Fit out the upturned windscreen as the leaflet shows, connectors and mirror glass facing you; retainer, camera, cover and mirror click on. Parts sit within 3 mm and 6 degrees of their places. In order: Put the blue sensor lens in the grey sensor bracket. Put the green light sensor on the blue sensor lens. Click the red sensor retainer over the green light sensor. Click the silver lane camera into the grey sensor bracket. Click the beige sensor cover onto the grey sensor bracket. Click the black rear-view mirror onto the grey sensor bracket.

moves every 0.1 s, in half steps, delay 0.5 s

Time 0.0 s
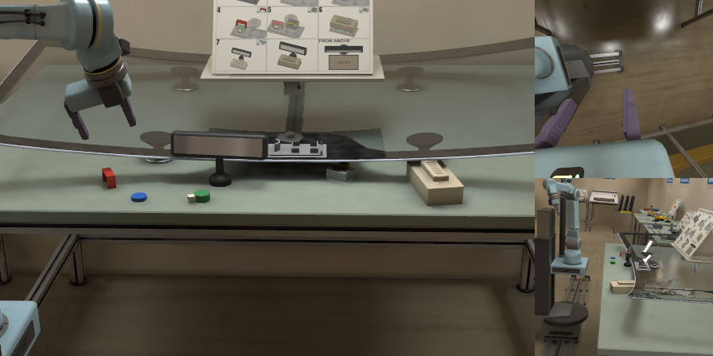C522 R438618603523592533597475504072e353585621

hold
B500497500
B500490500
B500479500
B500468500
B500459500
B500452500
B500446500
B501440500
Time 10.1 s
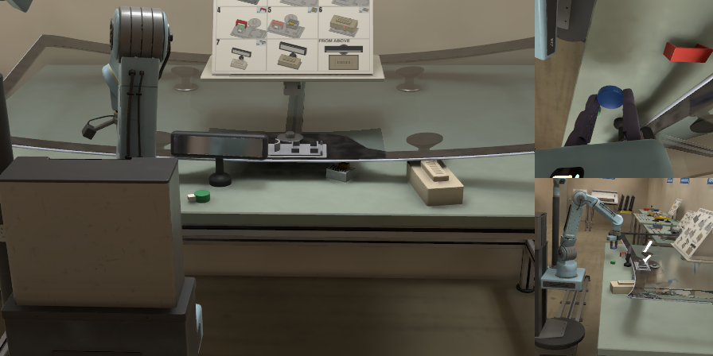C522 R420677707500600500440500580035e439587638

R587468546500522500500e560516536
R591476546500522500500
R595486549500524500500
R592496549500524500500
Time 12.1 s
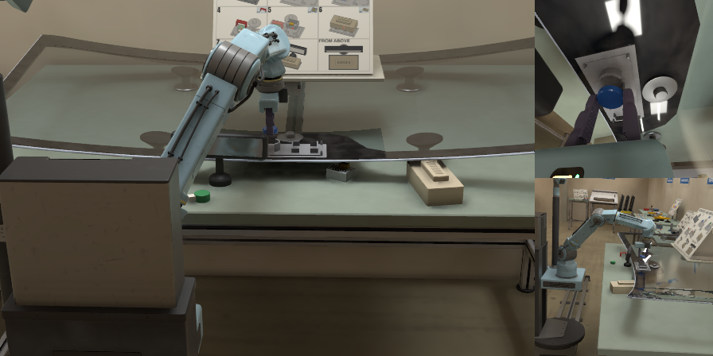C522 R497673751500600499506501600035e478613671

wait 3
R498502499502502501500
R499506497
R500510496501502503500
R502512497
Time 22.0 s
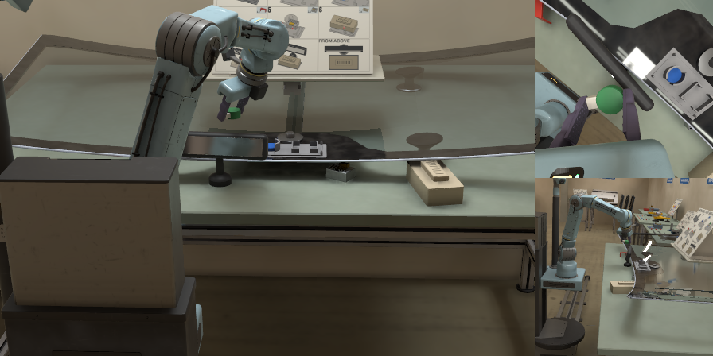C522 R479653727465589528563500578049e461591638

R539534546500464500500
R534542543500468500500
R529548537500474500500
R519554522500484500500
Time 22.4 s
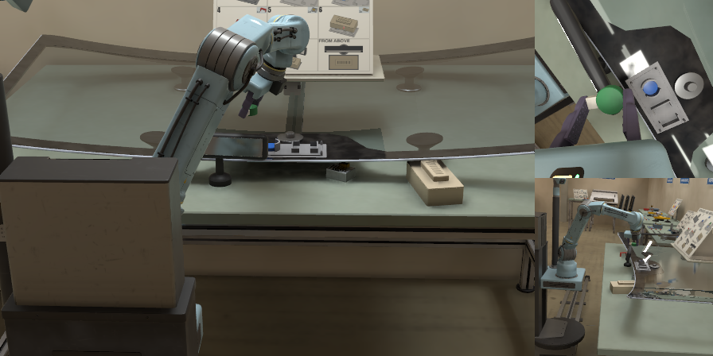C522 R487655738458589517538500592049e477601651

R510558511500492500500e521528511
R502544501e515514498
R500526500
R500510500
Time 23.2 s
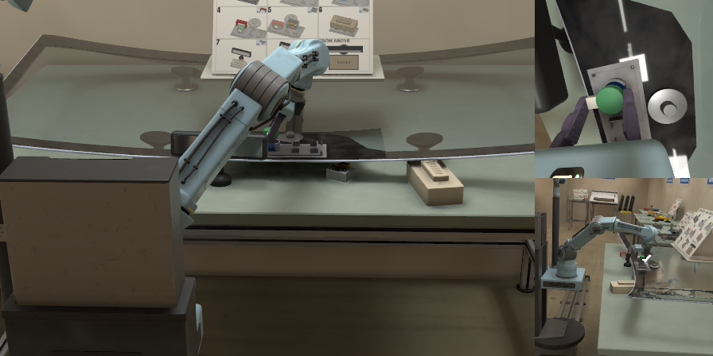C522 R496674750455589503507500600049e491623671

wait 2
R500502500
R499506502
R497508501501500503500
R498510499
R500512500
R499512502
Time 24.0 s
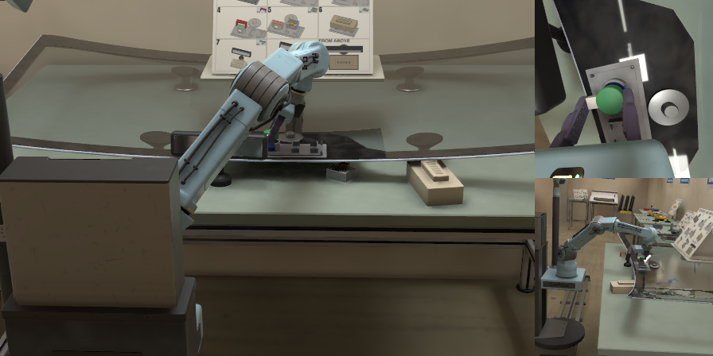C522 R496675750455589503507500600049e491624671

R500510500
R501510498
R500508500
hold
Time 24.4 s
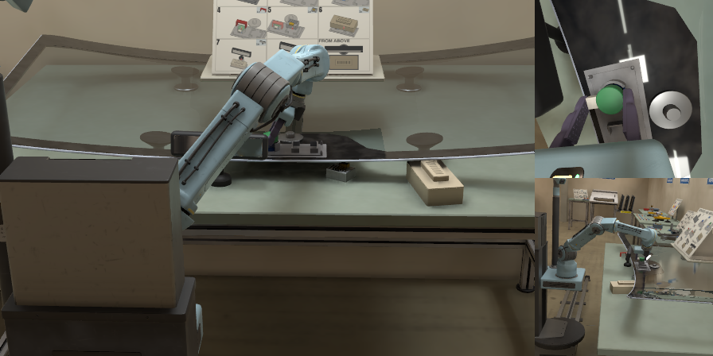C522 R496676750454589503507500600049e492624671

hold
R500500500
hold
hold
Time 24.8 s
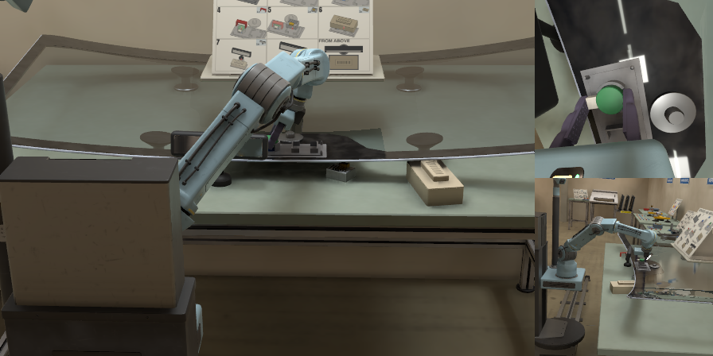C522 R496679750454588503507500600049e493625671

hold
R500500500
hold
hold
hold
R500500500500500500511
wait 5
R499490502
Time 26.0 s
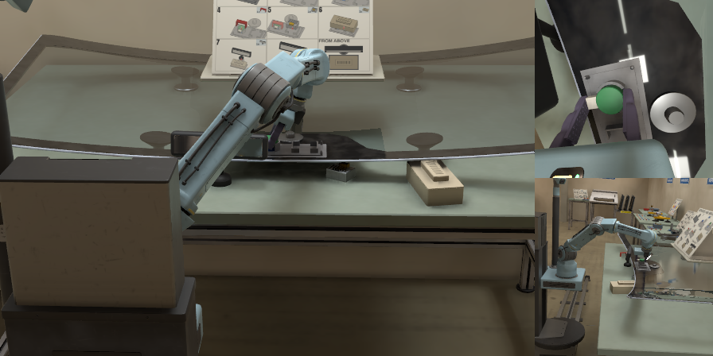C522 R496679750454589503507500600050e493625671

R498478503
R493454503
R485434498500506500471
R455436488500516500500
R426450482500526500500
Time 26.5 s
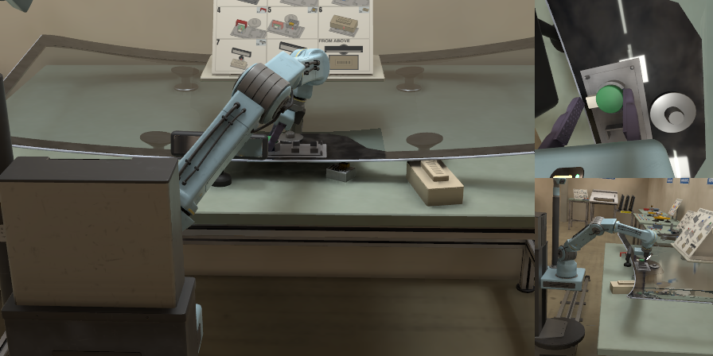C522 R496678750454589503507500600060e493625671

R409460475502532501500
R404468472502534501500e440426434
R401476473501536503500
R398480473501536503500
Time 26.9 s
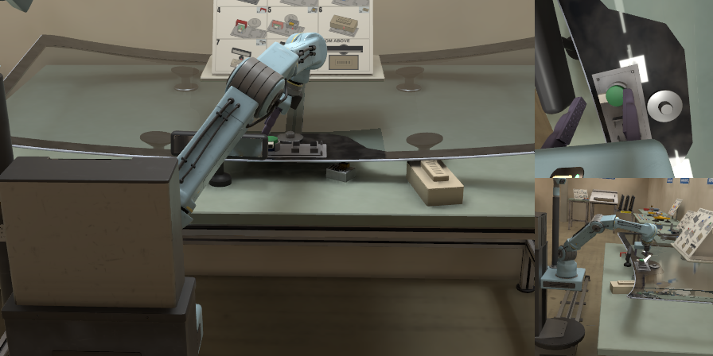C522 R494669750454589504509500600057e489621671

R398484473502536501500
R400492472502536501500
R400502472501536503500
R401510473502534501500
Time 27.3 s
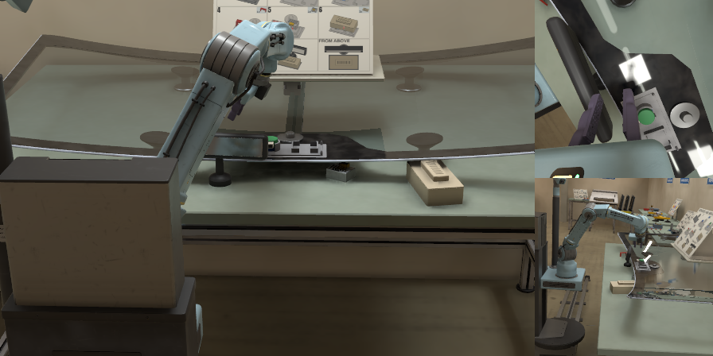C522 R474659744456588516535500594031e478605658

R403522474502534501500
R404532472502534501500
R412544475502532501500
R414552476502532501500
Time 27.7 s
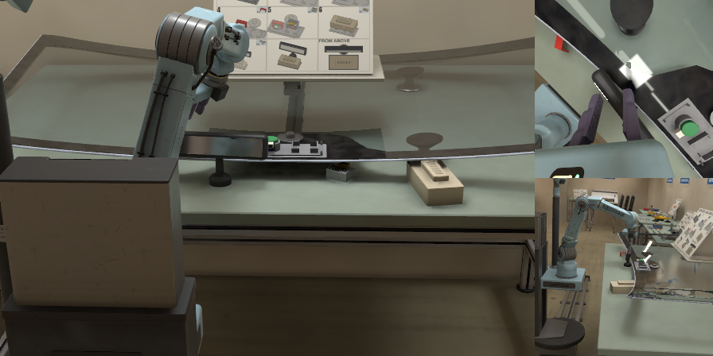C522 R451657737462588529560500580031e459592646

R420554477502530501500
R426556479502526501500
R440548483502522501500
R450540485501518503500
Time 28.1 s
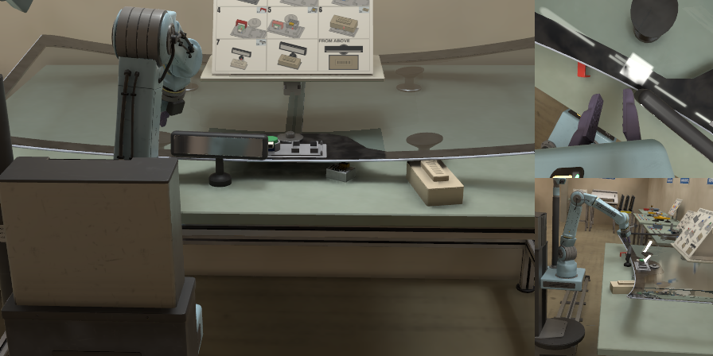C522 R433661731469587538577500564031e441587636

R464526489501514503500
R478516493500508500500
R489508498500504500500
hold
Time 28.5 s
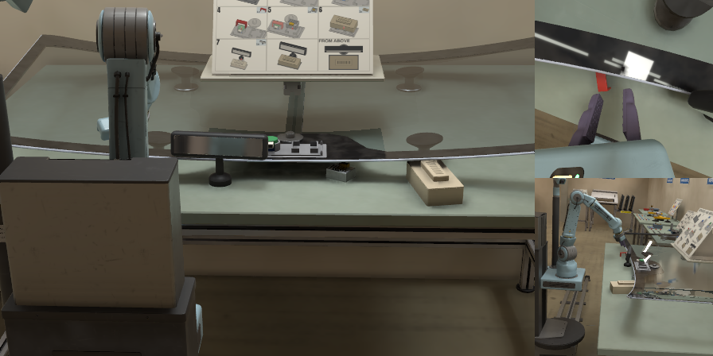C522 R414675725479587545590499543031e434586634

hold
hold
hold
hold
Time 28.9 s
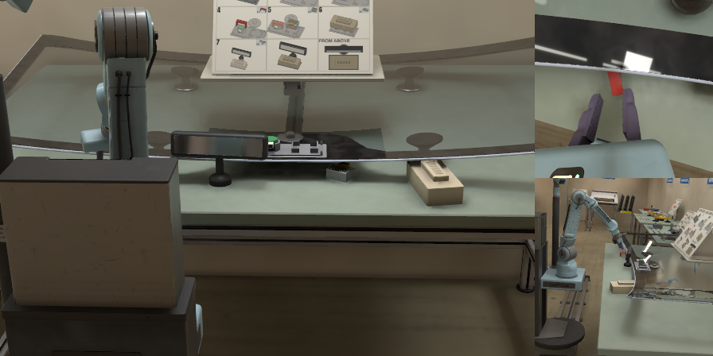C522 R407680723483587547594500535031e432586635

hold
R499508502
R496518502
R496530502
R495536504
R498538503
R499536502
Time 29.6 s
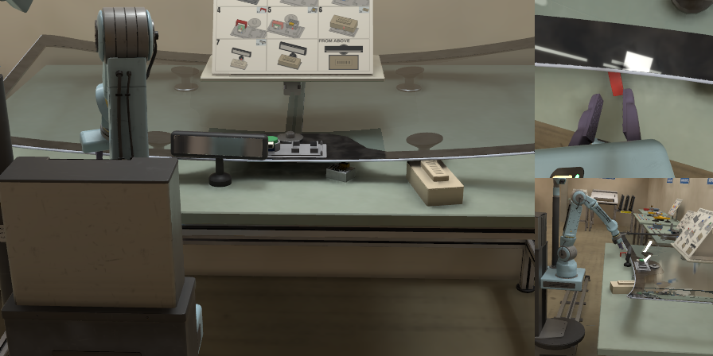C522 R407680723483587547594500535031e432586636

R500528500
R500516500
R497508498
hold
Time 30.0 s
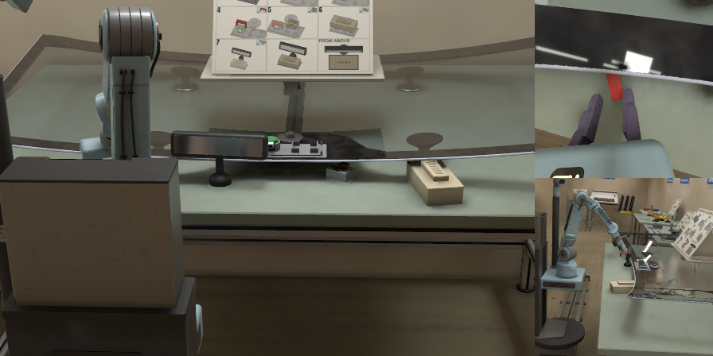C522 R406686724483587547594500535031e434587641

R497500498
hold
R500500500500500500482
hold
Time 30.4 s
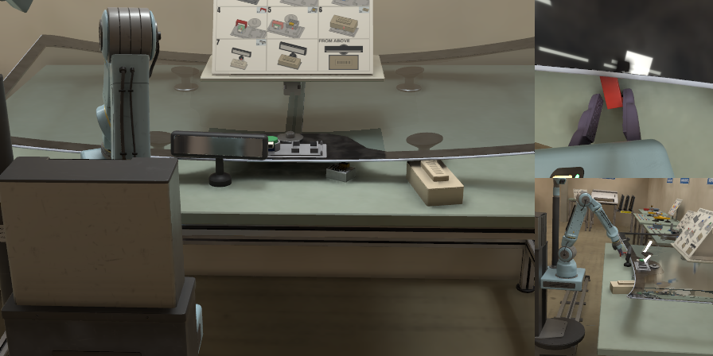C522 R406692724483587547594500535031e432588646

hold
hold
hold
hold
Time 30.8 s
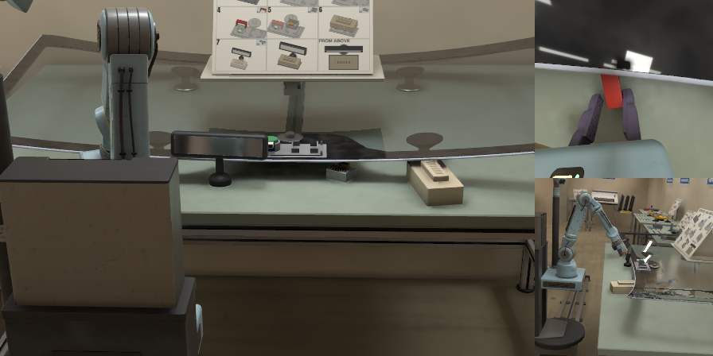C522 R405692723483587547594500535031e432588646

R500500500500500500490
hold
hold
hold
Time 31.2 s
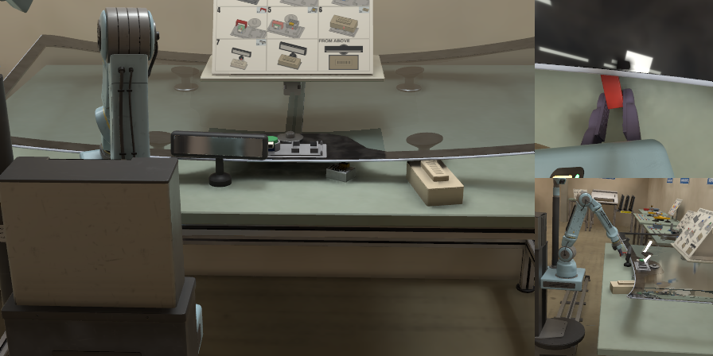C522 R406692723483587547594500535020e432588646

hold
R499498494500496500500
R498496492500492500500
R498496492500484500500e517498496
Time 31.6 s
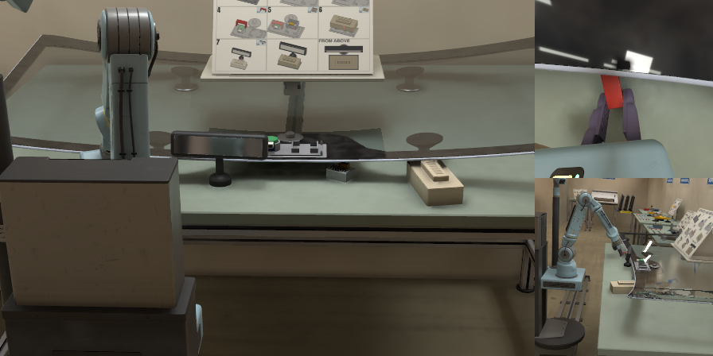C522 R406692723483587547594500535019e432588646

R499500494500476500500
R498500496500470500500
R498500496500468500500
R497500498500466500500
R498500499500464500500
